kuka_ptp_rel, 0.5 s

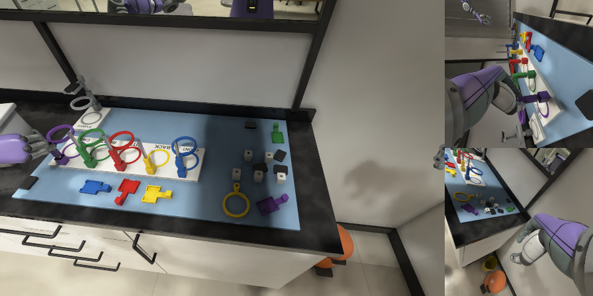R joints 49 110 -45 121 116 -42 -25, 345 -372 204, 0 0 -100, 84 54 0, 17, tips 15 24 124, 15 69 125, 7 44 74, -10 40 66. L joints 4 53 31 77 109 -79 -137, 411 499 98, 79 -2 -61, -2 100 -6, 3, tips 14 -33 124, 16 -57 125, 6 -45 63, -10 -43 56. Torso joints 518. Base. Head 6 49. Camera 106 8 496, 65 7 -75, 10 -99 0

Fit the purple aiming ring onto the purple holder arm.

R: PTP_REL {A1 -0.06, A2 -0.06, A3 0.12, A4 -0.01, A5 -0.09, A6 -0.05, A7 0.12}
L: PTP_REL {A1 0.03, A2 -0.26, A3 0.01, A4 -0.13, A5 -0.07, A6 0.15, A7 -0.42}
L: GRIP(0.0)
